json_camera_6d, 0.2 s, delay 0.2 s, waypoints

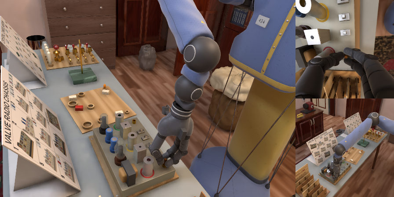R 55 196 740, -21 85 48, 92 1 39, 0, tips 0 -13 177, 15 6 177, -15 8 177. Base. Camera 651, 8 -83 -55
{"arm": {"position": [0.055, 0.196, 0.740], "rotation": [-0.332, -0.523, 0.785, 0.919, 0.008, 0.394], "gripper": 0.000, "thumb": [0.000, -0.013, 0.177], "index": [0.015, 0.006, 0.177], "middle": [-0.015, 0.008, 0.177]}, "base": [0.000, 0.000, 0.000]}

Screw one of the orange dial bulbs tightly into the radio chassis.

{"arm": {"position": [0.056, 0.194, 0.742], "rotation": [0.424, -0.361, 0.830, 0.880, 0.379, -0.285], "gripper": 0.000, "thumb": [0.000, -0.005, 0.173], "index": [0.015, 0.000, 0.175], "middle": [-0.015, 0.004, 0.176]}, "base": [0.000, 0.000, 0.000]}
